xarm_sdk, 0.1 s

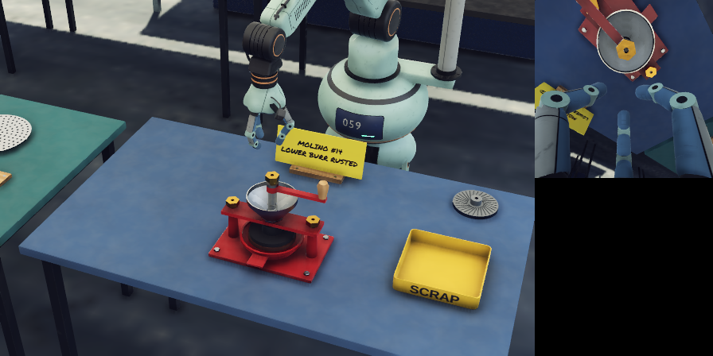R 583 -102 1072, -1 0 -100, 25 -97 0, 41, tips 0 -33 146, 22 13 145, -22 13 145. Base. Camera 2041 475 2047, -77 -30 -57, -36 93 0
arm.set_servo_cartesian([583.2, -102.5, 1072.3, 179.9, 0.6, 14.7])
arm.set_gripper_position(243)
arm.move_thumb(0.0, -33.3, 145.7)
arm.move_index(22.3, 13.0, 145.0)
arm.move_middle(-22.4, 13.0, 145.0)
base.move(0.0, 0.0, 0.0)

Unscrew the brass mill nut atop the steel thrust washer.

arm.set_servo_cartesian([609.0, -80.5, 1069.3, 179.9, 0.6, 1.7])
arm.set_gripper_position(122)
arm.move_thumb(0.0, -19.2, 141.7)
arm.move_index(8.3, 5.0, 139.0)
arm.move_middle(-8.4, 4.9, 139.0)
base.move(-0.1, 0.0, 0.0)
